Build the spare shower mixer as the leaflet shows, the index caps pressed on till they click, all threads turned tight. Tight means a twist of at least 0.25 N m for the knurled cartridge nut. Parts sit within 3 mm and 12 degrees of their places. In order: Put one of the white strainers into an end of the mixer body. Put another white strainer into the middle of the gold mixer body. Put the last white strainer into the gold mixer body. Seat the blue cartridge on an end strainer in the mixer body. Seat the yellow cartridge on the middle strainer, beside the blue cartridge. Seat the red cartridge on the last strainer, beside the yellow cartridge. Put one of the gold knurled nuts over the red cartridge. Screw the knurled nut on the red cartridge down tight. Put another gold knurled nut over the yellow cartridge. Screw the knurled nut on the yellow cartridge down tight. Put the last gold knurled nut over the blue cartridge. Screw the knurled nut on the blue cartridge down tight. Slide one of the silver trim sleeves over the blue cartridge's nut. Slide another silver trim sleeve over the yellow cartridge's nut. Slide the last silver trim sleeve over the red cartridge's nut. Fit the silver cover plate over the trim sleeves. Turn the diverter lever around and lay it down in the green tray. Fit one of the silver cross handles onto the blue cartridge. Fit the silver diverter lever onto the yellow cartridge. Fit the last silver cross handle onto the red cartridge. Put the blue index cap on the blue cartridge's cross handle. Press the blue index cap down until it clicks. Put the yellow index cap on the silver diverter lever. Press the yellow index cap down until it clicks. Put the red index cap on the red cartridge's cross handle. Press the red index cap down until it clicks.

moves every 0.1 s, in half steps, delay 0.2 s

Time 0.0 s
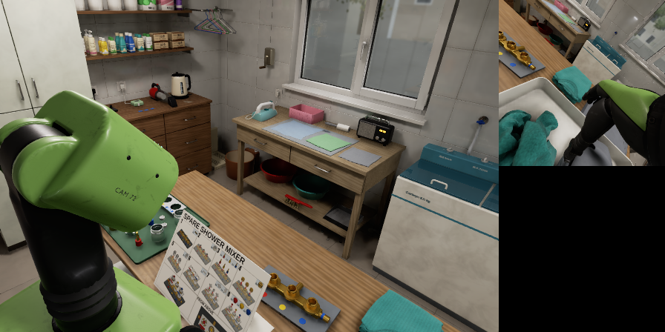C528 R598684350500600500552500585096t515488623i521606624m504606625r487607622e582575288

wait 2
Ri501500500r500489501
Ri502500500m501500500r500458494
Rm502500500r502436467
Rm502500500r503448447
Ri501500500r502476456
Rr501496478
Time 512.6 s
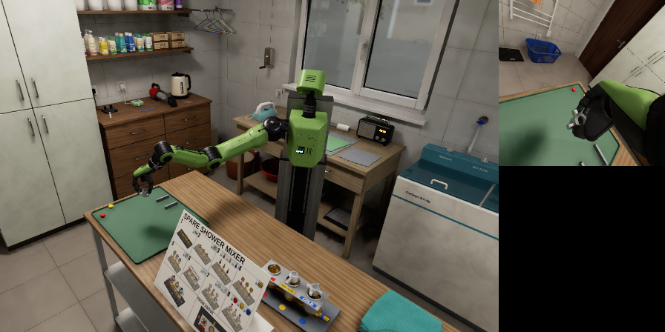C528 R392692550500600500402500522027t515525624i524568625m507567625r490543556e459674598

hold
hold
hold
hold
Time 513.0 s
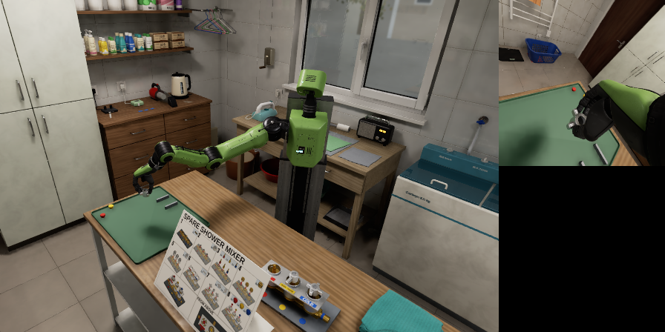C528 R392692551500600500402500522027t515525624i524568625m507567625r490543556e459674598

R504498498
R518498490500498500500
R534500478500494500500
R552500467500490500500
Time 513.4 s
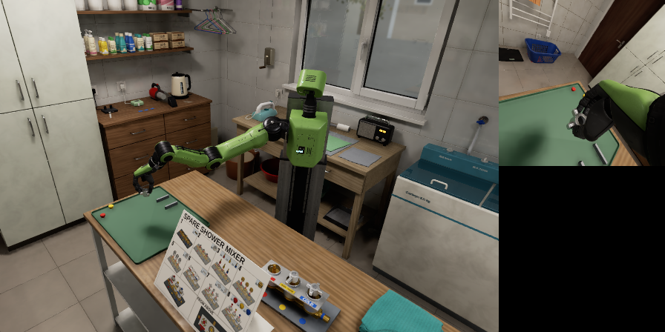C528 R393692551500600500402500522027t515525624i524568625m507567625r490543556e459674598

R563500459500488500500
R573500451500482500500
R581498447500476500500
R585498445500470498500
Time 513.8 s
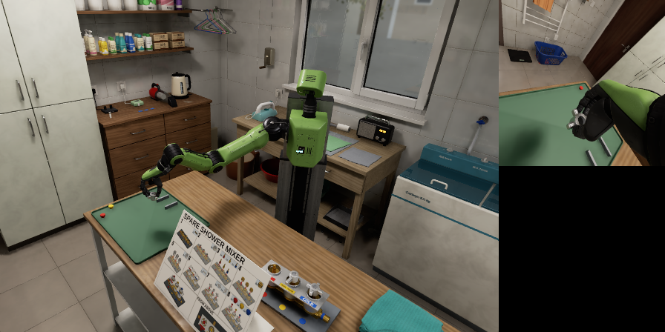C528 R404692543499600500401499514027t515525624i524568625m507567625r490543556e462678597

R585498443500468498500
R585500443500466498500
R583500445500464500500
R581498447500464500500
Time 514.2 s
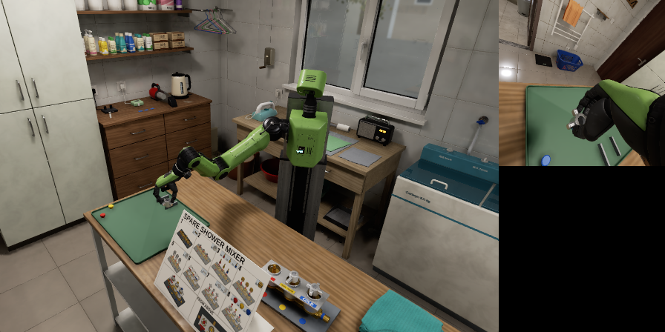C528 R422692531500600500400500491027t515525624i524568625m507567625r490543556e468685592

R579498447500464498500
R577498445500464498500
R575498447500464500500
R577498449500462500500
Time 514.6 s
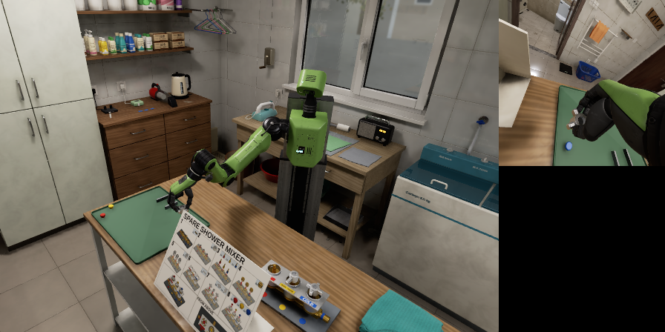C528 R440692520500600500406500465027t515525624i524568625m507567625r490543556e475690586

R577500449500464500500
R577498447500464500500
R579498447500464500500
R581500447500464498500
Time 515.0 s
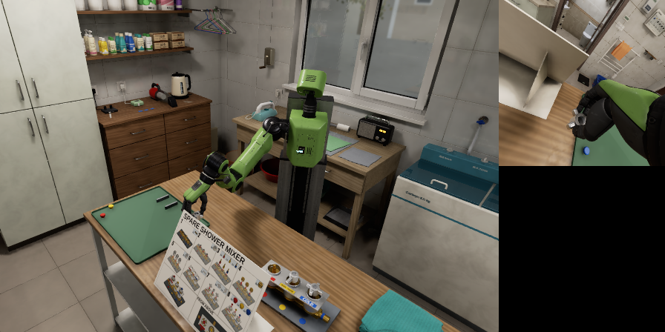C528 R456692510500600500420500441027t515525624i524568625m507567625r490543556e485693579

R581500447500464500500
R583498445500464500500
R585498445500464500500
R585498443500464500500
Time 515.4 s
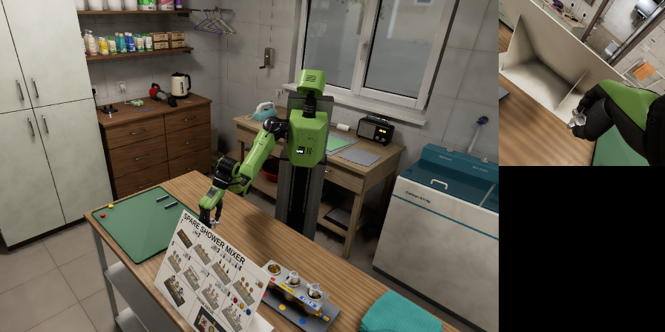C528 R473692499500600500439500421027t515525624i524568625m507567625r490543556e495694571

R587500443500466500500
R587500443498468500500
R589500443498468500500
R589498445500470500500
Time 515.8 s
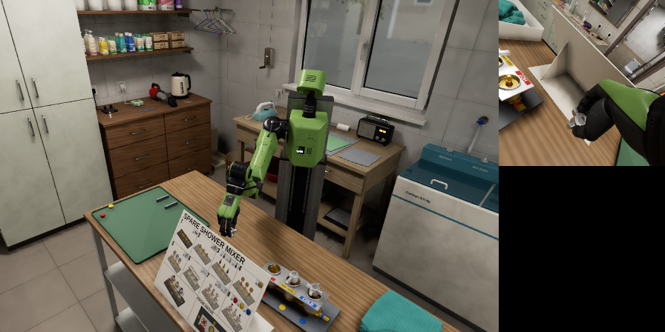C528 R491692487500600501462500408027t515525624i524568625m507567625r490543556e507692564

R589498445500470500500
R587498445498472500500
R583500445498474500500
R577500451500478500500
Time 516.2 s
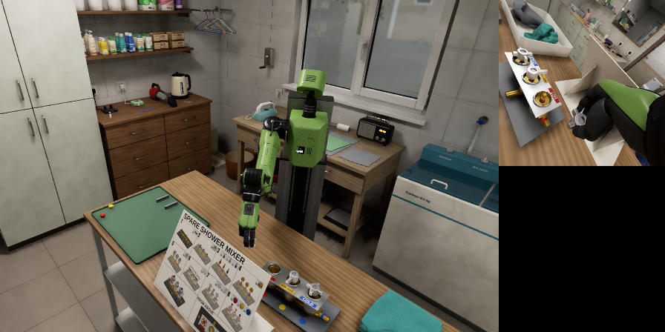C528 R510692475500600501484500401027t515525624i524568625m507567625r490543556e519687558

R571498457500482500500
R558498465498488498500
R544498473498490500500
R524500486
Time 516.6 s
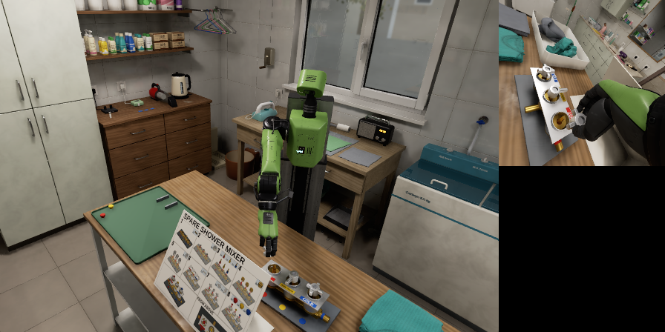C528 R526692464500600501500501400027t515525624i524568625m507567625r490543556e528678553

hold
hold
hold
R500510500500502498500
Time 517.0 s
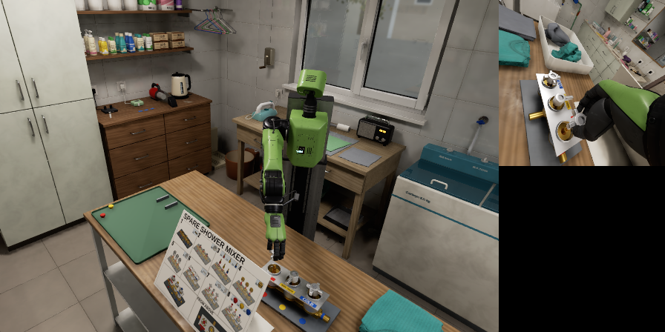C528 R531692462500600500503500400027t515525624i524568625m507567625r490543556e531675551

R498522498500504496500
R496528498502506496500
R498528500
R500520500
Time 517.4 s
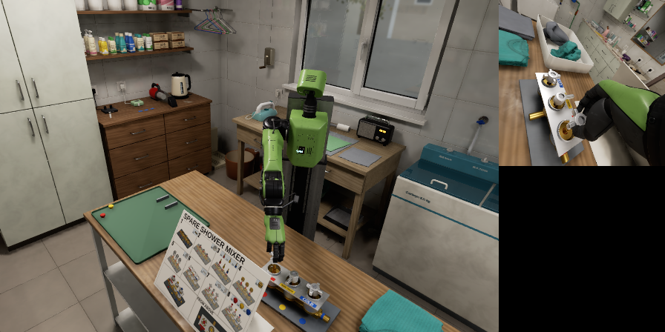C528 R530695461501600500501500400027t515525624i524568625m507567625r490543556e531676552

R500510500
R500504500
hold
hold
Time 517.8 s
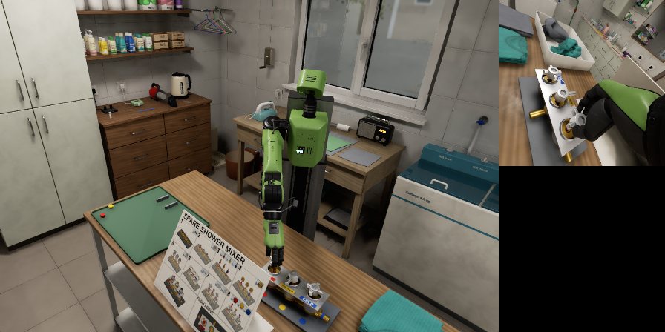C528 R530699461502600501500501400027t515525624i524568625m507567625r490543556e531678552

hold
R500500500
R500502500
R500506502
R500508502
R500508500
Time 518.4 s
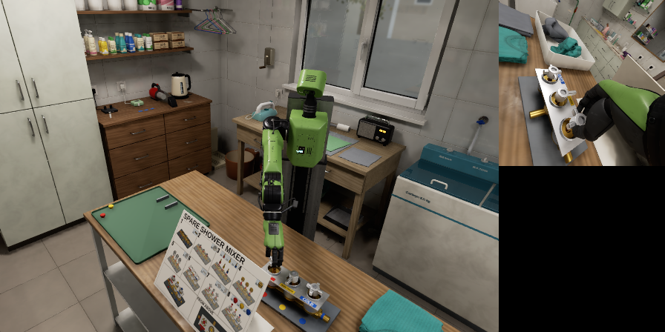C528 R530700461502600501500501400027t515525624i524568625m507567625r490543556e531678553

R500508500
R500508500
R500508500
R500508500
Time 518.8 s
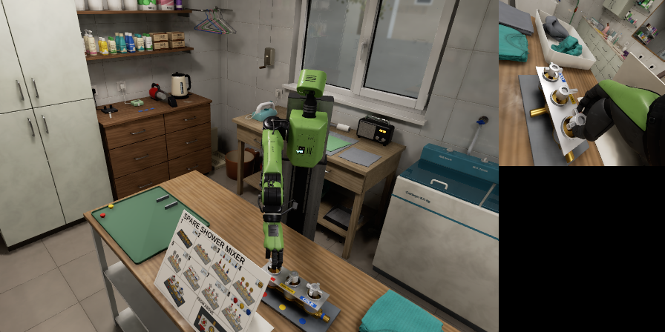C528 R530702462502600501500501400027t515525624i524568625m507567625r490543556e531680553

R500510500
R500510500
R502510502
R502506502
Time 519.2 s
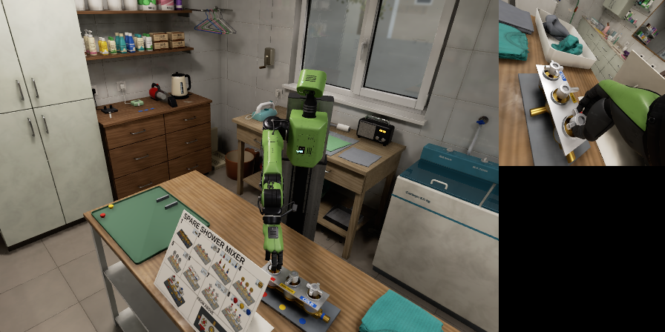C528 R530704461502600501500501400027t515525624i524568625m507567625r490543556e531680553

R500506500500500500500
R500506500
R500500500
hold
hold
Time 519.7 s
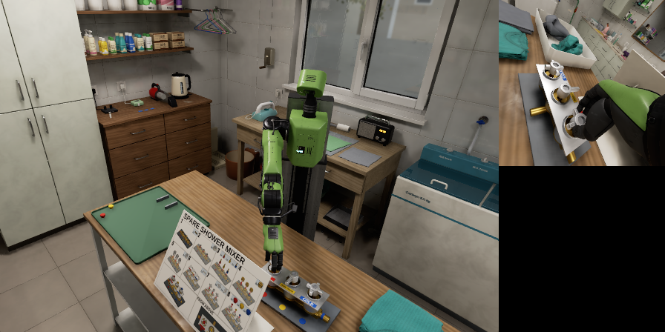C528 R530704461502600500500500400027t515525624i524568625m506567625r490543556e531681554

hold
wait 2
Rt502516496i500493498m499492498
R502500500t501506499i500497499m499497499
Rt500499500i500501500m500501500
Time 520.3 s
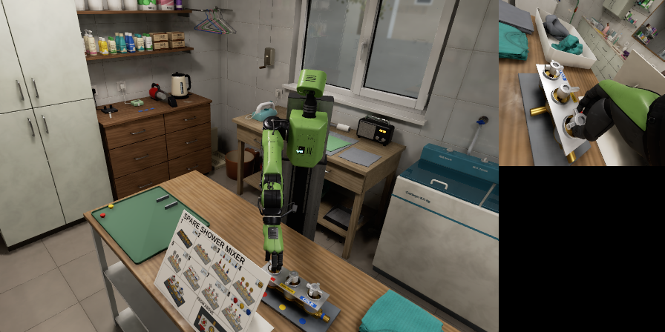C528 R530704461502600500500500400027t515525624i524567625m506567625r490543556e531681554

Rt500498500i500502500m500502500
R500498500t500497500i500503500m500503500
R500494500t500496500i500504500m500504500
R500482500t500494500i500506500m500506500r500498504
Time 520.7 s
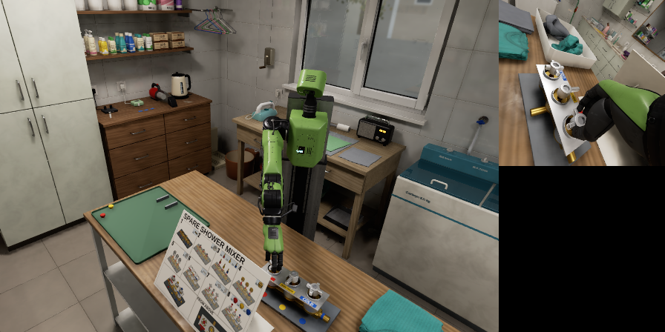C528 R530704461502600501500501400032t515523624i524569625m507569625r490543556e531681554

R500468502t500502500i500499500m500499500r500499505
R500456500500496502500m500498500r500499505
R502454500500494504500r500499506
R502470500
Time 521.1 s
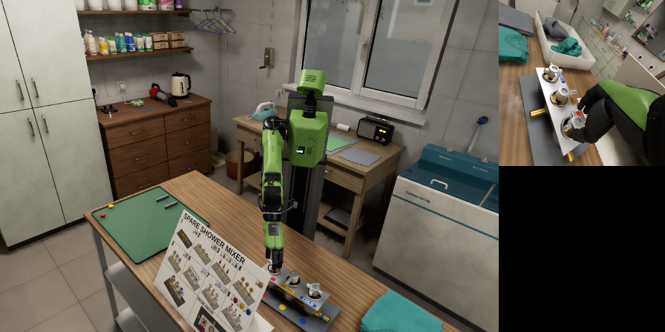C528 R530700462502600501500501400038t515520624i524573625m506572625r490542559e531679553

R500490500r500499504
Rr500499502
hold
hold
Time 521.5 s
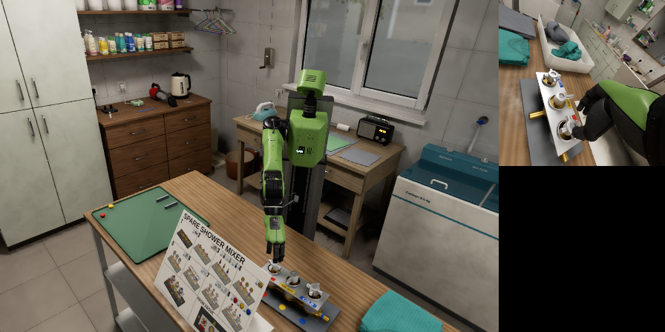C528 R530694462500600501503501400032t515523624i524570625m506571625r490541565e531676552

hold
B496500500
B483500500
R500498502498500500500 B468500500
B460500500
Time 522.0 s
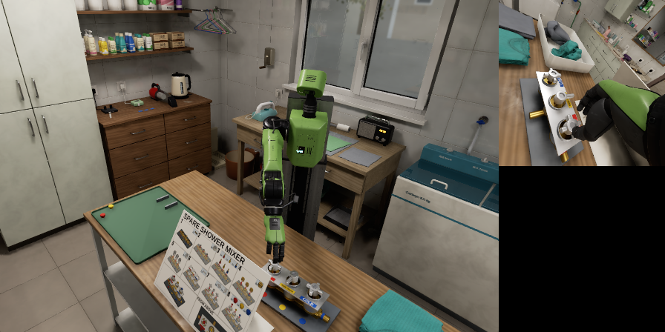C528 R530695462500600501503501400032t515523624i524570625m506571625r490540566e531676552

B462500500
R500500500 B473500500
hold
hold
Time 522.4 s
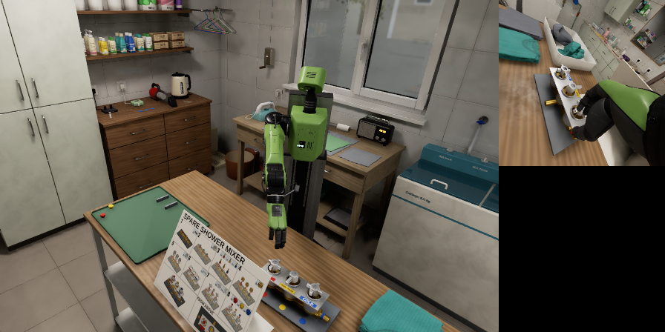C528 R533694479500600499503499400032t515523624i524570625m506571625r490540566e533676567

hold
hold
hold
hold
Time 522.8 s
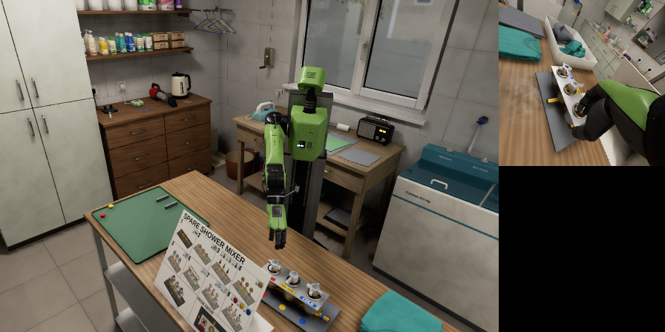C528 R533695479500600500503500400032t515523624i524570625m506571625r490540566e534676570

hold
hold
hold
R484498512500504500500
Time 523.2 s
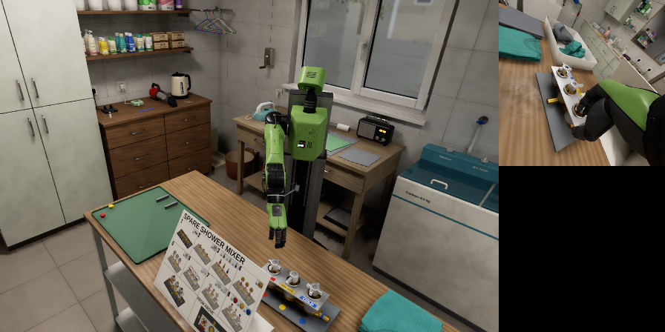C528 R533695479500600500503500400032t515523624i524570625m506571625r490540566e534676570

R464500521500508500500
R446502529500512500500
R437502537500516500500
R425500545500522500500
